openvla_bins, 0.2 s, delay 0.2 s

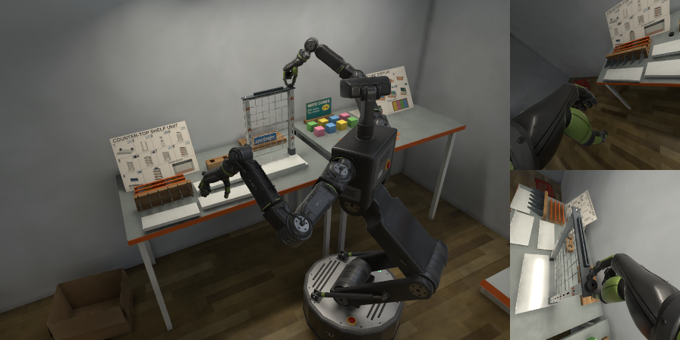R 190 -457 1828, 7 84 54, -98 -5 20, 1, tips 3 37 124, 29 61 125, 6 45 71, -10 42 62, -22 41 55. L -141 85 1287, -1 82 57, 93 22 -29, 56, tips 15 -11 124, 21 -82 125, 4 -83 125, -13 -82 122, -27 -85 109. Base. Camera 1798, -7 -84 -53

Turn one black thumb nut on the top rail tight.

128 128 128 128 128 128 0 130 129 127 127 128 128 128 128 128 128 128 128 128 128 128 128 128 128 128 128 128 151 128 128 128 128 128 128 128 128 128 128 128 128 128 128 128 128 128 128
